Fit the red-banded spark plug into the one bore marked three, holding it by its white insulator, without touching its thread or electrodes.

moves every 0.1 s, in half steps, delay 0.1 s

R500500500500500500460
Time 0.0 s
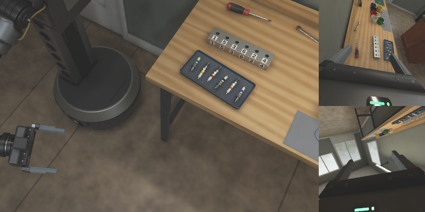C565 R427722316598522496505497600110e328741360 L550684505559556442437487423110e472619507

R509502506500500500460
R523504517498498501460
R554508537498494504460
R586514560496492508460
R610520574496490511460
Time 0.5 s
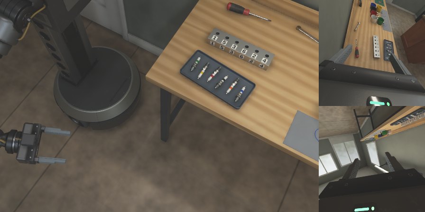C565 R436723322597524498502499600060e330740358 L550684505559556442437487423110e472619507

R618522581496488511466
R615522581496488511500
R611522579494488509500e556458455
R605522578494488509500e572468455
R600520572496488508500e589492462
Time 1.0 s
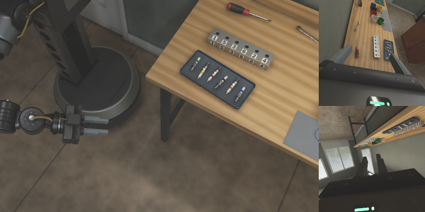C565 R463729341594533507492502600026e343732348 L550684505559556442437487423110e472619507

R599520570497488510500e611516470
R604522574496486511500e634530478
R612524580494484512500e651536487
R616524582494482512500
R614524584494482512500
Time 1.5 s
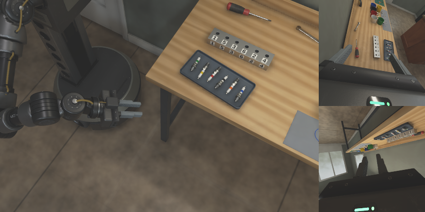C565 R489735359590541516480505598026e375737343 L550684505559556442437487423110e472619507

R613526582494482512500
R612528583494480512500
R612530583494478515500
R612530583494478515500
R609530583494476515500
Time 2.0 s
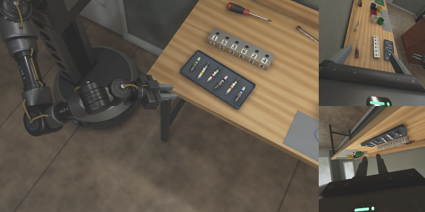C565 R517741379580552529463506593026e410737349 L550684505559556442437487423110e472619507

R607534584493472518500
R606538585492466519500
R599542583493462520500
R580540572495462519500
R557536555496466518500
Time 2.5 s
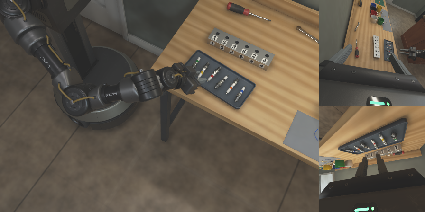C565 R541751399560565546437503578026e441724365 L550684505559556442437487423110e472619507

R530524532497474512500
R512514516498484507500
R504506505500492503500
hold
hold
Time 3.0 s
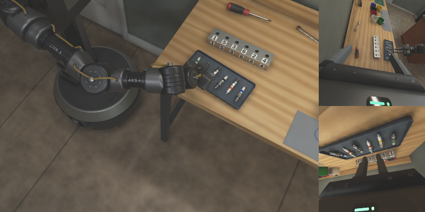C565 R545754403549569553427500569026e452715374 L550684505559556442437487423110e472619507

R500500500
R499500498500500500494
R500506500e499496496
R504518502e498498497
R510534507e506504505
R516548511500498500500
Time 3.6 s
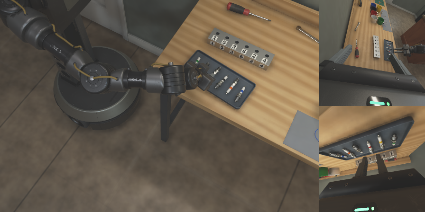C565 R545757404549569553427500568026e452714374 L550684505559556442437487423110e472619507

R518552514
R515546513
R511534511
R506520508
R502510503
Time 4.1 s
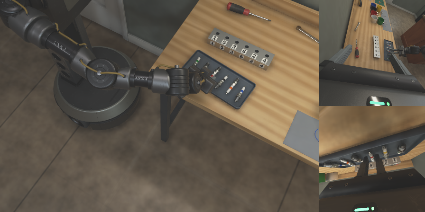C565 R549767407549569553426500568020e455717379 L550684505559556442437487423110e472619507

hold
hold
hold
R500500500500498500480
hold
hold
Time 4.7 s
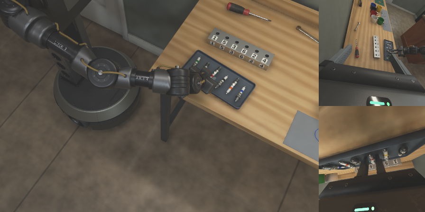C565 R549768407548569553426500567016e455717380 L550684505559556442437487423110e472619507

hold
hold
hold
R500490500
R500476500500502500500
R501454502504510505500
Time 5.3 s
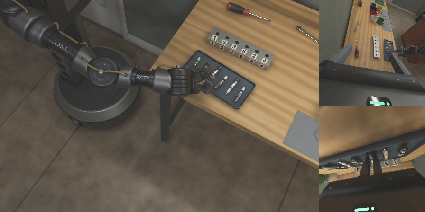C565 R549766407548569553426500567009e455716379 L550684505559556442437487423110e472619507

R499440506511520511500
R499436508523538523500
R500444513533554533500
R503452518539564538500
R504458522543568540500
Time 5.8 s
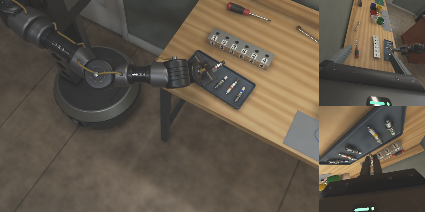C565 R550753409552569550456472585009e454715377 L550684505559556442437487423110e472619507

R509464526542568538500
R513466530544568537500
R518468534544568537500e511500521
R522472539545568536500e514498525
R526474541546568533500
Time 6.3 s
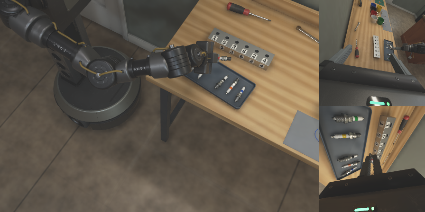C565 R553745416557569544518437576009e457715381 L550684505559556442437487423110e472619507

R530478545547566532500
R534482547549568531500
R536486548549568531500
R539488551550568529500
R539490551550566529500
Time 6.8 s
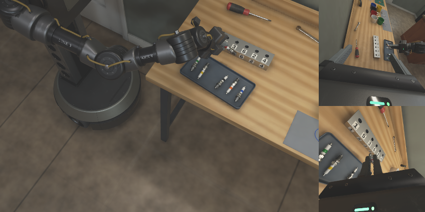C565 R561741427562568538566428522009e463716392 L550684505559556442437487423110e472619507

R541494550551566527500
R542498548549566525500
R541502547551566524500
R538504544553566523500
R535508539554566521500
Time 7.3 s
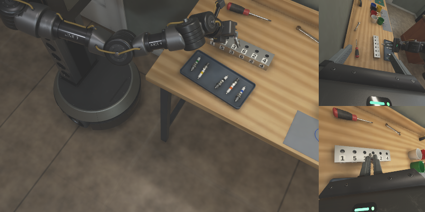C565 R571741439567567532573449455009e468716406 L550684505559556442437487423110e472619507

R533510533554566521500
R525514523553562520500
R519514515548554516500
R512514509540546512500
R508512504532536508500
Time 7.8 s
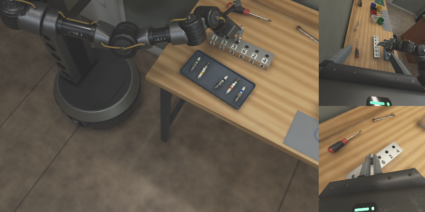C565 R577744444570566526544488411009e469721416 L550684505559556442437487423110e472619507

R504508502522526506500
R502506499514516505500
hold
hold
R500500500500500500500
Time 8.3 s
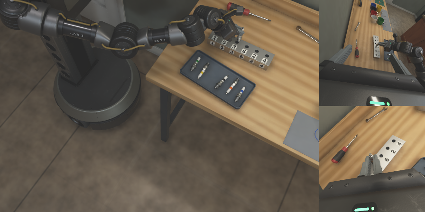C565 R578745445571566524532500405009e468724417 L550684505559556442437487423110e472619507

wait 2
R497500500
R493504500
R492508499
R494510499
R500510500
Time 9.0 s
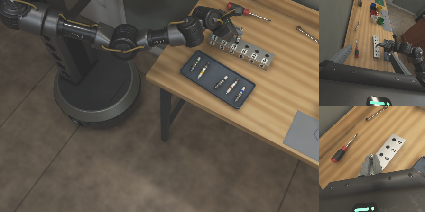C565 R577747444571566524532500405009e468726417 L550684505559556442437487423110e472619507

R501512502
R500512500
R499512498
R499512498
R500514500
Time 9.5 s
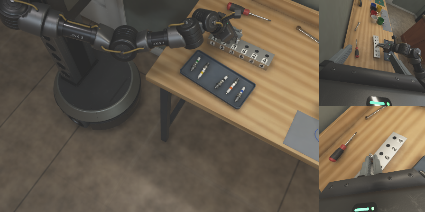C565 R577750444571566524532500405009e467728417 L550684505559556442437487423110e472619507

R500512500
R500512500
R498512501
R498510501
R500508500
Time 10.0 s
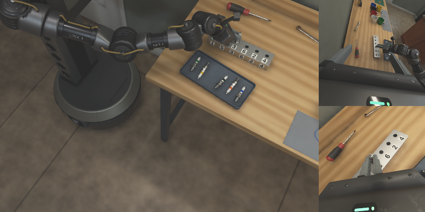C565 R577753445571566524532500405009e467730417 L550684505559556442437487423110e472619507

R500506500
hold
hold
R500500500500500500500
hold
hold
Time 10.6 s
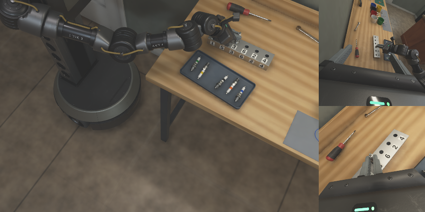C565 R577753445572565524532500405009e466730417 L550684505559556442437487423110e472619507

hold
R500500500500500500519
hold
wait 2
R500500500
hold
